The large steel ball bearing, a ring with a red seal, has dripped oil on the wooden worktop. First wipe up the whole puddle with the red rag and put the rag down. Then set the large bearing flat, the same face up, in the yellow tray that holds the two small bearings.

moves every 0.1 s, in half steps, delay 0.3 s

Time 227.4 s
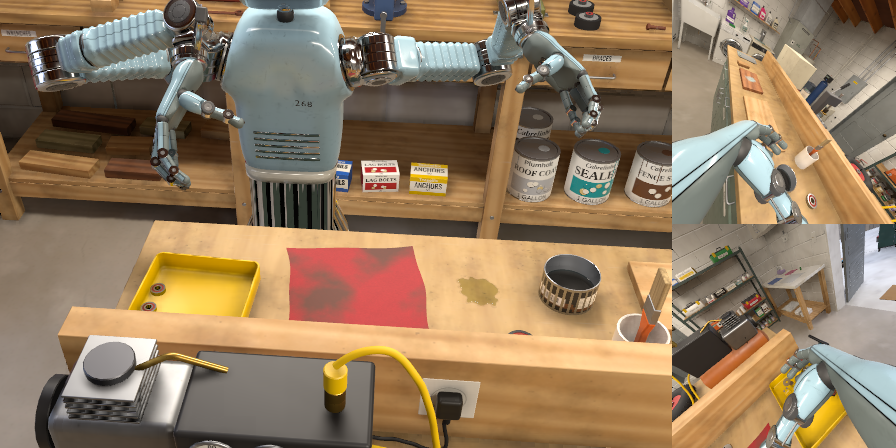C538 R450655508578545458439542433108t516523626i525655627m507655627r489656622l472656603e371647568 L601655549446533422417466544108t516477626i525345627m507345627r489344622l472344603e592684653

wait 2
L497506497502504499500
L494516487503510497500e503512489
L490526478505516496500e505518480
L483536471507522496500e505520474
L475542465509528493500e506522471
L469550459508534491500e506530463
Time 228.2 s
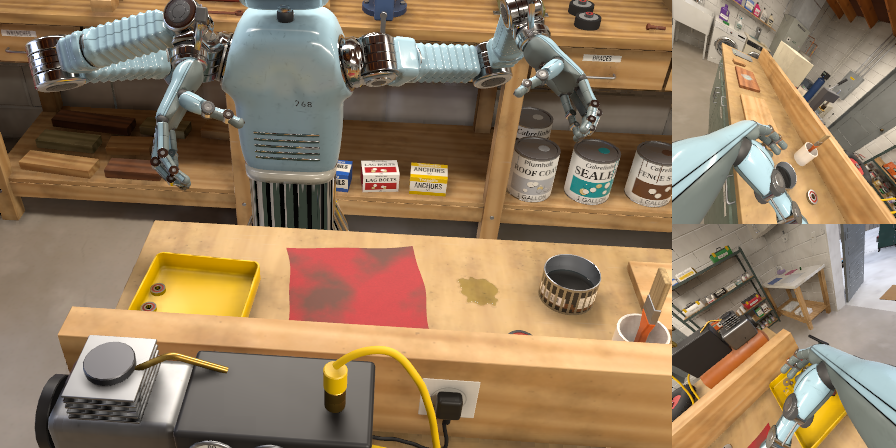C538 R450655508578546458439542433108t516523626i525655627m507655627r489656622l472656603e371647568 L599659546441536427419467549108t516477626i525345627m507345627r489344622l472344603e593686650

L458556450507540490500e507534450
L449560446506548486500e506534440
L438562443505554482500e505534436
L424562439501558481500e503532430
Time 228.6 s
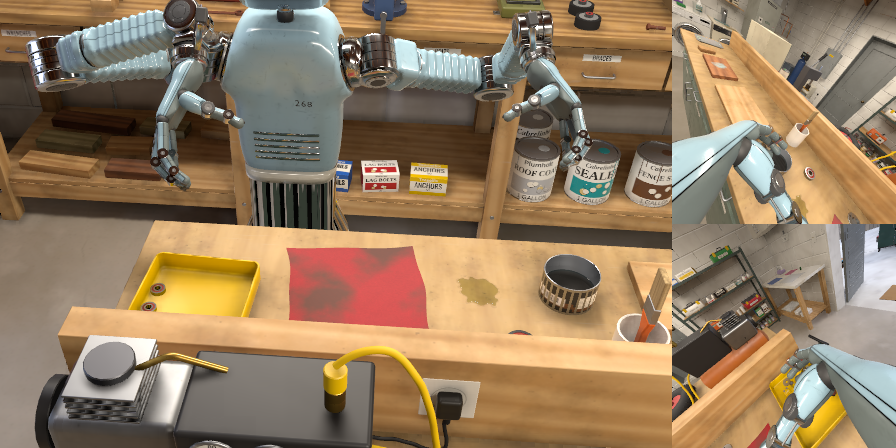C538 R450655508578545458439542433108t516523626i525655627m507655627r489656622l472656603e371647568 L591670538427543447433468567108t516477626i525345627m507345627r489344622l472344603e594692642

L413562437498564480500e501530423
L406558440493568477500e497526418
L399552444487570475500e494520414
L391548448482572474500e492514413
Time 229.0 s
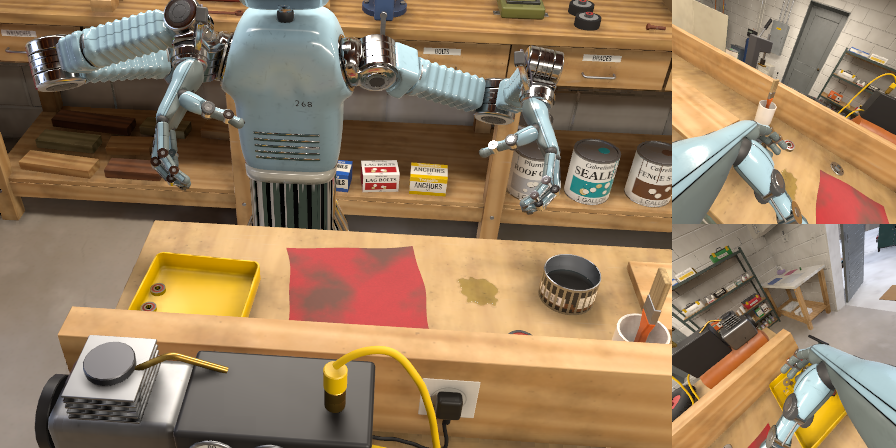C538 R450655508578546458439542433108t516523626i525655627m507655627r489656622l472656603e371647568 L575685526418555484465474590108t516477626i525345627m507345627r489344622l472344603e595699626

L389544453478574473500e489508410
L390540459473574472500e485502411
L394536466472572475500e483496413
L401532472468570476500e483490418
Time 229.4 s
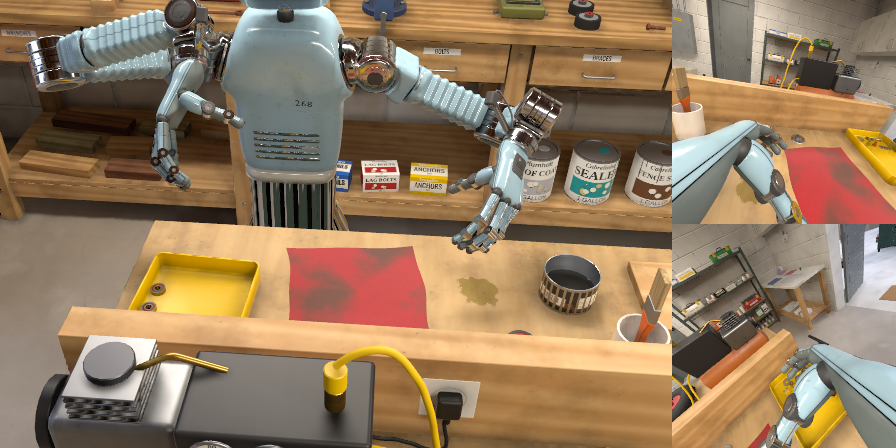C538 R450655508578546458439542433108t516523626i525655627m507655627r489656622l472656603e371646568 L552697516432571520516489598108t516477626i525345627m507345627r489344622l472344603e593702606

L408530477467568478500e482482424
L416526483467564480500e480480429
L427524486465560481500e479478435
L436522487466556483500e482474443
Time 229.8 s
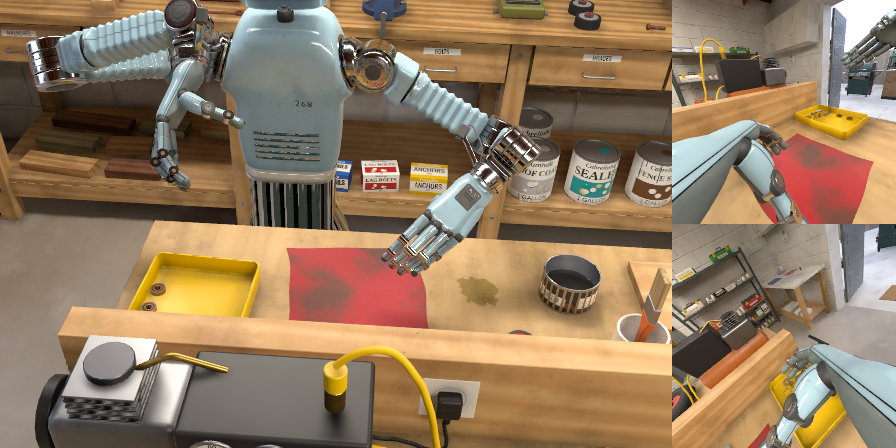C538 R450655508578546458439542433108t516523626i525655627m507655627r489656622l472656603e371647568 L533704510459586531560500580108t516477626i525345627m507345627r489344622l472344603e590701591

L447520488469550486500e481472449
L455518490473544487500e483472455
L464514492476540488500e485472463
L473510493479534492500e487476470
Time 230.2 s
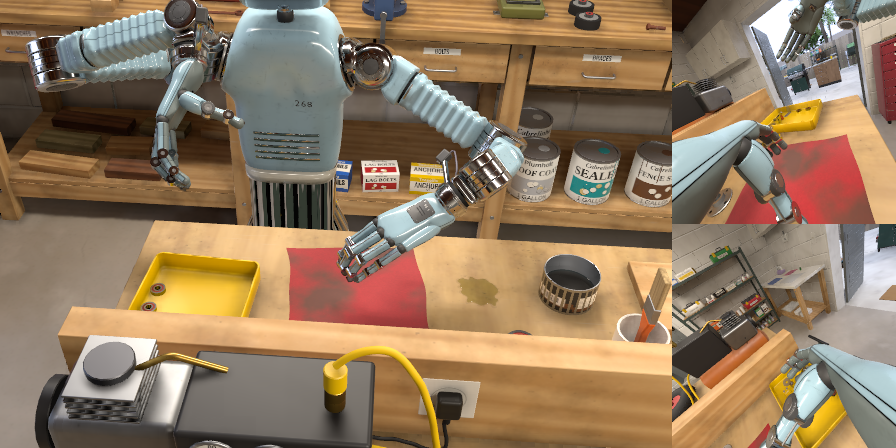C538 R450655508578546458439542433108t516523626i525655627m507655627r489656622l472656603e371647568 L519710506484596521590505544108t516477626i525345627m507345627r489344622l472344603e586696576

L482508495481528493500e489480476
L486508496486522494500e493482481
L491504496491516496500e494486487
L495502497493508498500e498490494
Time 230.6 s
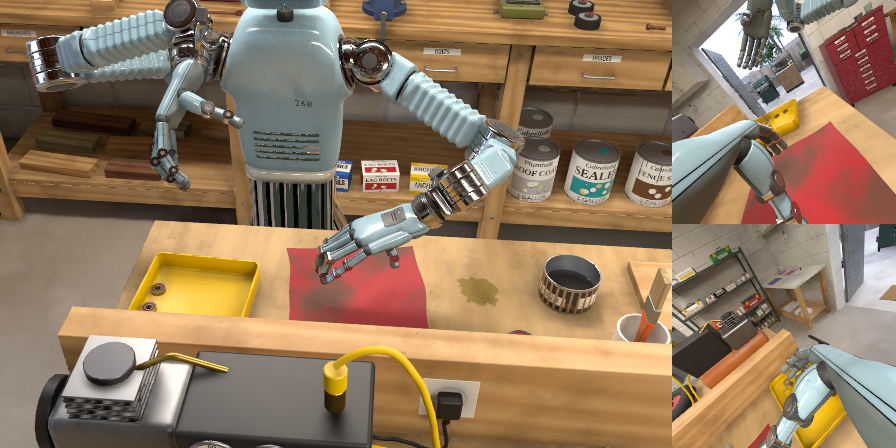C538 R450655508578545458439542433108t516523626i525655627m507655627r489656622l472656603e371646568 L512714504497600505599502512108t516477626i525345627m507345627r489344622l472344603e581689566

hold
hold
L500498500500500500500
hold
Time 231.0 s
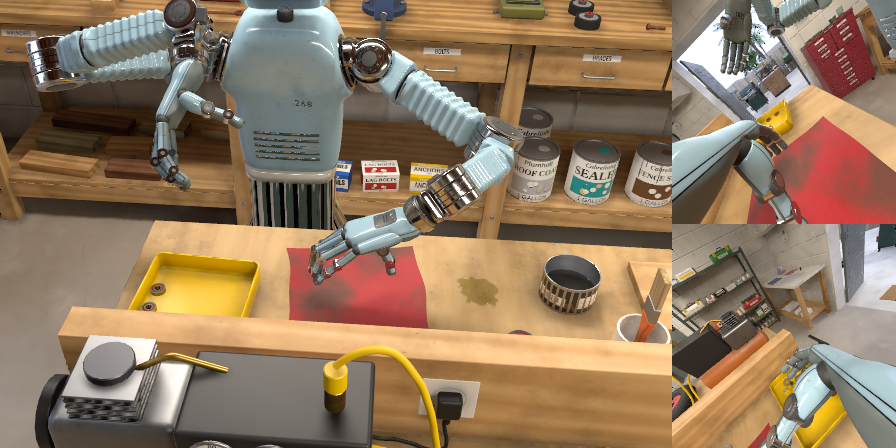C538 R450655508578545458439542433108t516523626i525655627m507655627r489656622l472656603e371646568 L511715503500600500600500505108t516477626i525345627m507345627r489344622l472344603e581686564

L498500501
hold
hold
L499500502
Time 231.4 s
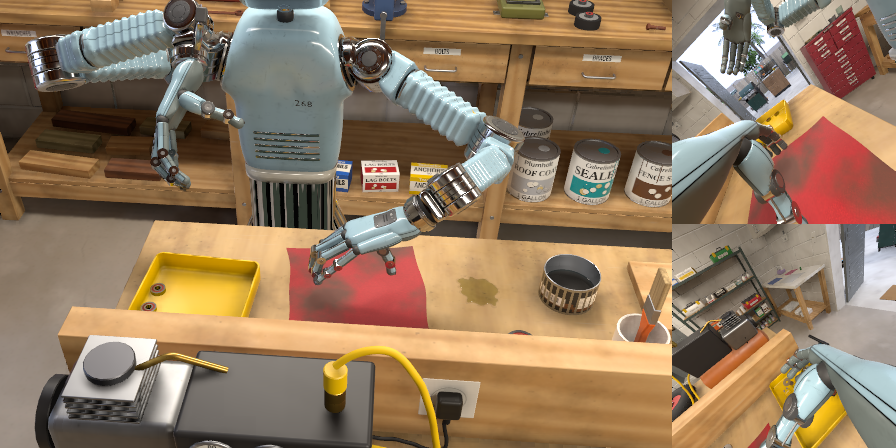C538 R450655508578545458439542433108t516523626i525655627m507655627r489656622l472656603e371647568 L511714502500600500600500505108t516477626i525345627m507345627r489344622l472344603e580686564

hold
hold
L500502500t500499500i500501500m500501500r500501500l500501501
L500516500t500492502i500512500m500512500r500512500l500507503
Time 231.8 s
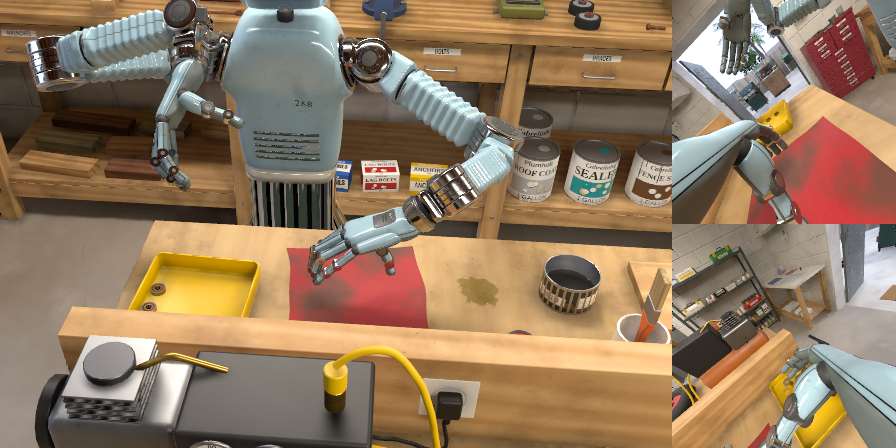C538 R450655508578545458439542433108t516523626i525655627m507655627r489656622l472656603e371647568 L510715503500600500600500505108t516477626i525345627m507345627r489344622l472344603e580686564

L500530500t500490502i500512500l500509503
L500534500t500490500i500505500m500505500r500505500l500506501
L501530502t500494500r500503500l500502499
L501524502t500497501i500502501m500501500r500502500
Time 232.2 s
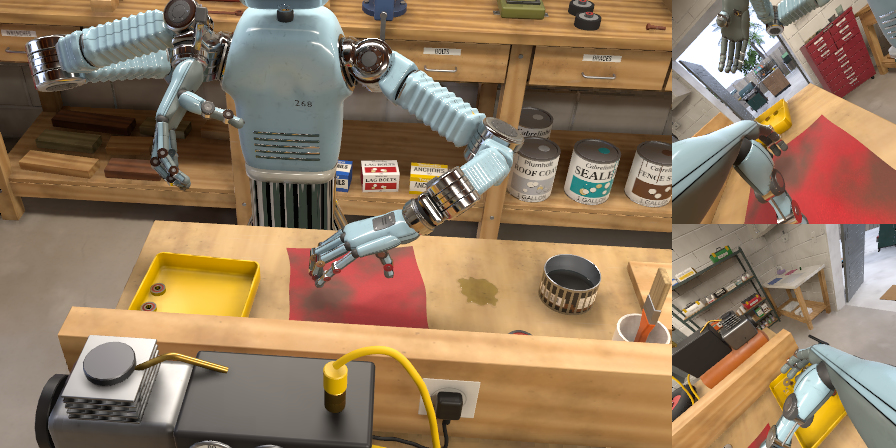C538 R450655508578545458439542433108t516523626i525655627m507655627r489656622l472656603e371647568 L510718503500600500600500504099t516471628i525355627m506355627r489354622l472352607e580688564

L500520500t500500499i500503500m500503500
L500512500t500498500i500502500m500502500
Lt500492500i500506501m500503501r500504500l500504500
Lt500488501i499508502m500504501
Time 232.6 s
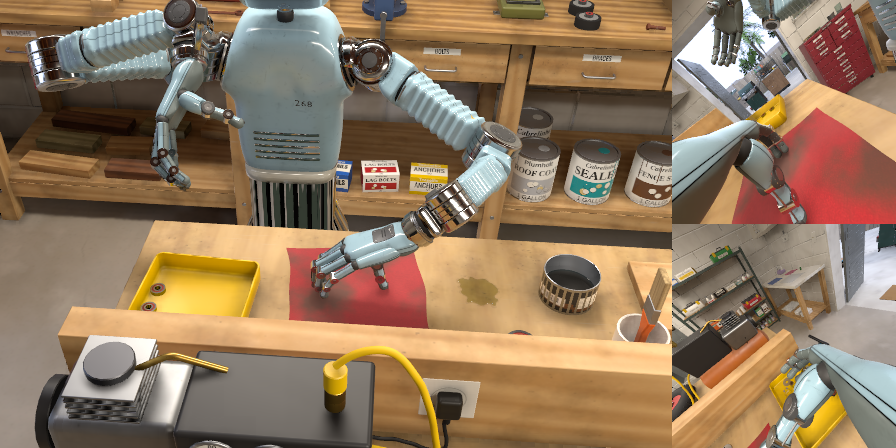C538 R450655508578545458439542433108t516523626i525655627m507655627r489656622l472656603e371646568 L510724503500600500600500504093t516466628i525357628m506356627r489357622l472354606e580691565

R500500500 Lt500490500l500503500
Li500505501r500502500l500501500
Lt500492501i500508501m500504500l500501500
Lt500485501i500514501m500509500r500505500l500505500
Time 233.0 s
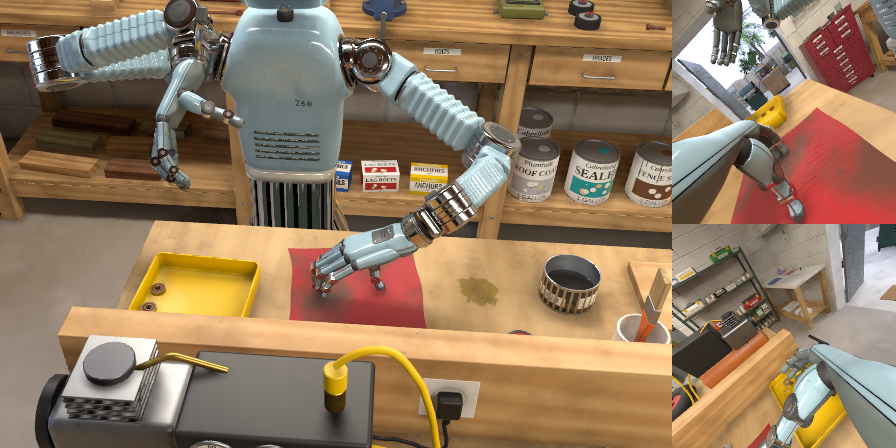C538 R450655508578545458439542433108t516523626i525655627m507655627r489656622l472656603e371646568 L510723503500600500600500505083t516459629i525360628m506359628r489360622l472358606e580691565

Lt500485500i499514500r500506500l500506500
Lt501487499i499512499m500508499r500507500l500506500
Lt501487499i500512499m500509499r500509500l500508500
Lt501486499i500512499m500510499r500510500l500510500
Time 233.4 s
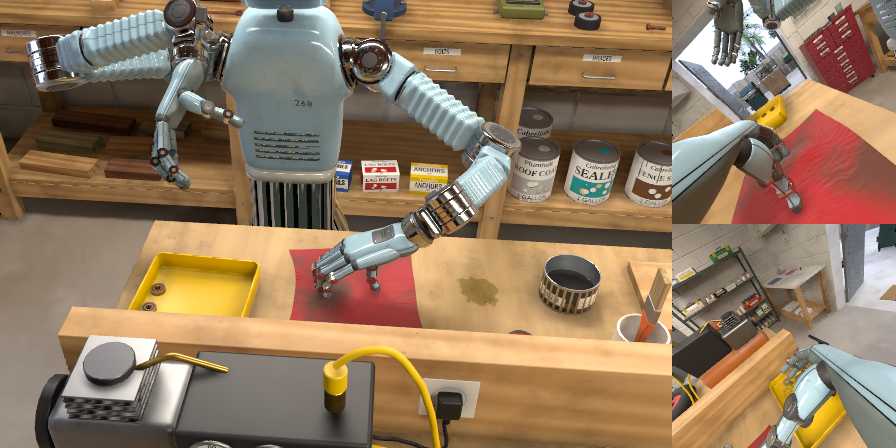C538 R450655508579545458439542433108t516523626i525655627m507655627r489656622l472656603e371647568 L510723503499600500600501505065t516449629i524369629m506366628r489364622l472362606e580691565

Lt501483497i500516498m500515499r500512500l500512500
Lt501481496i500516498m500516499r500516500l500516500
Lt501484496i500513499m500513499r500515500l500514500
Lt501488496i499510499m500510499r500512500l500511500
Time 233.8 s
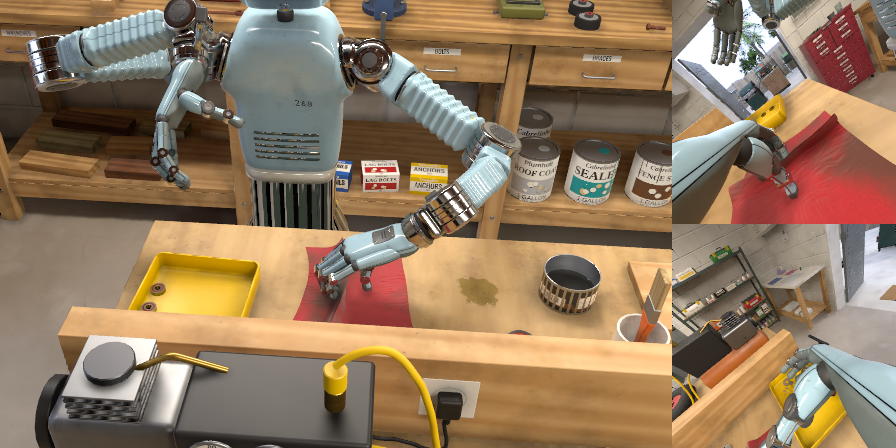C538 R450655508578545458439542433108t516523626i525655627m507655627r489656622l472656603e371647568 L510724503500600500600500505036t516434628i524384627m506378627r489376622l472374606e580691565

Lt500492498i499508500m500507500r500508500l500507500
Lt500495498i499506499m500505500r500505500l500506500
Lt500497495i500506499m500503500r500504500
Lt500495495i500510499m500507500r500504500l500504500
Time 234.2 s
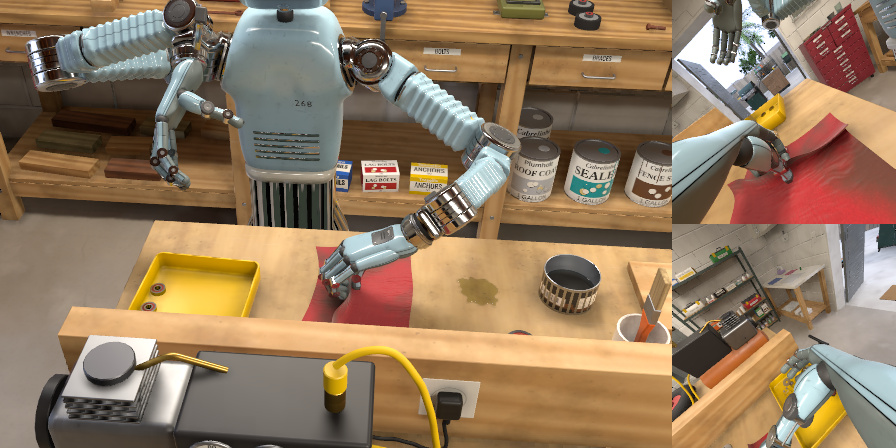C538 R450655508578545458439542433108t516523626i525655627m507655627r489656622l472656603e371646568 L510724503500600500600500504001t517415623i524399625m506396625r489395622l472392606e580691565

Lt501491496r500506500l500506500
Lt501491498
Lt501490497m500504499r500503500
Lt501490496i498509498m500505499r500502500l500502500
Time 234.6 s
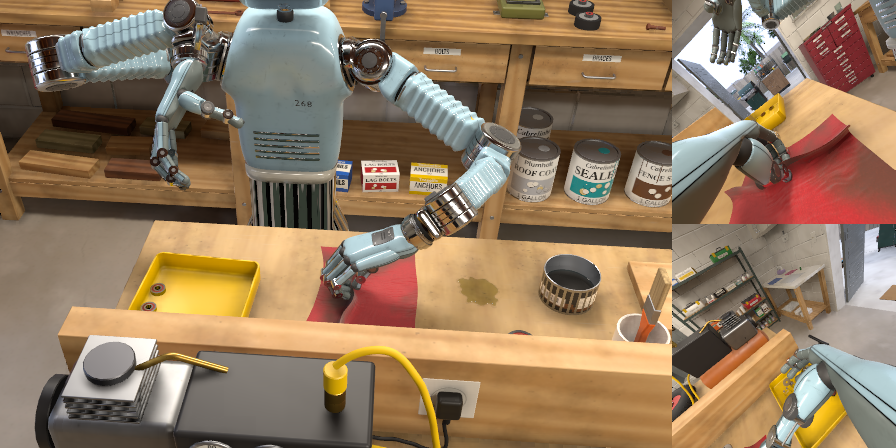C538 R450655508578545458439542433108t516523626i525655627m507655627r489656622l472656603e371646568 L510724503500600500600500505000t517416622i524402625m506400626r489399622l472397606e580691565

hold
hold
hold
L504484501
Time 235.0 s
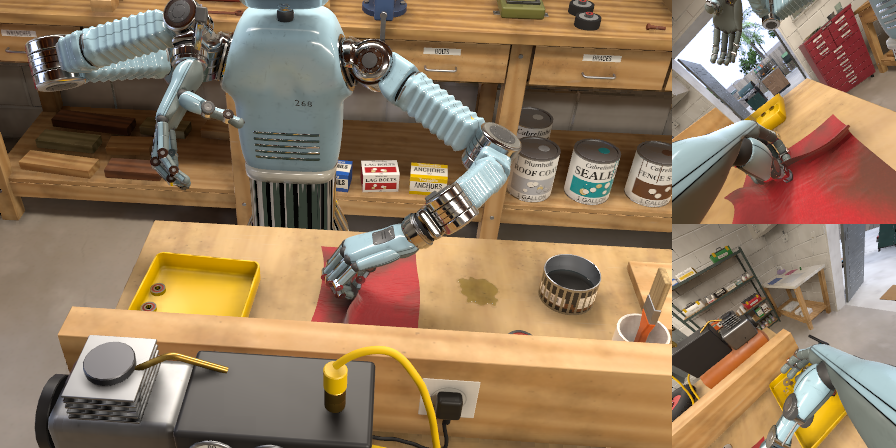C538 R450655508578545458439542433108t516523626i525655627m507655627r489656622l472656603e371646568 L510724503500600500600500505000t517416624i524401626m507401627r489404622l472401606e580691565

L511462501
L515434500
L519416501
L521410500
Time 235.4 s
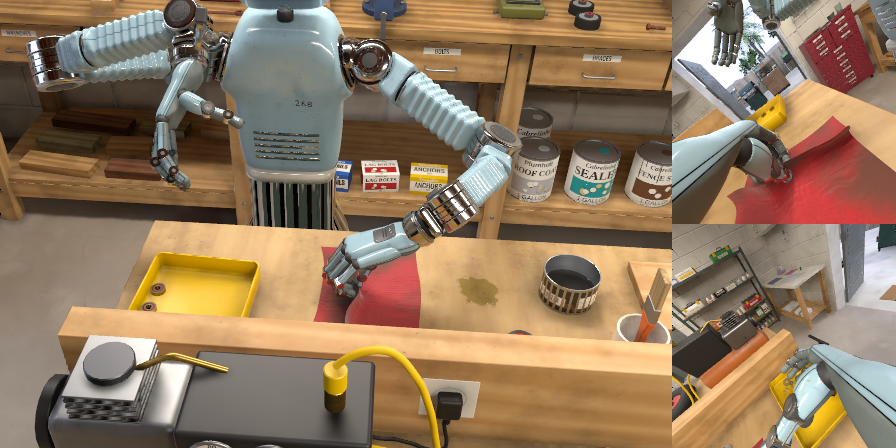C538 R450655508578545458439542433108t516523626i525655627m507655627r489656622l472656603e371647568 L512720503500600500600500505000t517416624i524401627m507401627r489404622l472402606e581689565

L519418501
L515436500e502464493
L510458499e501474496
L506480500e502488499
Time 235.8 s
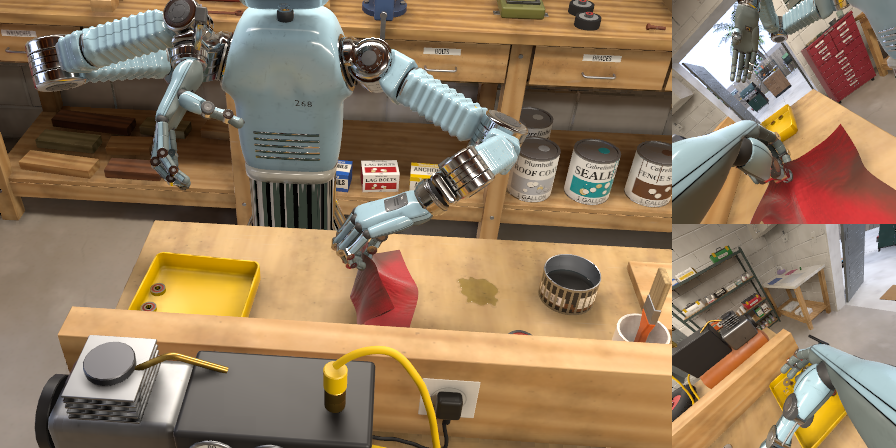C538 R450655508578545458439542433108t516523626i525655627m507655627r489656622l472656603e371646568 L515704503500600500600500505000t517416624i524401627m507402627r489404622l472402606e582683564

L501494502
hold
hold
L500500500
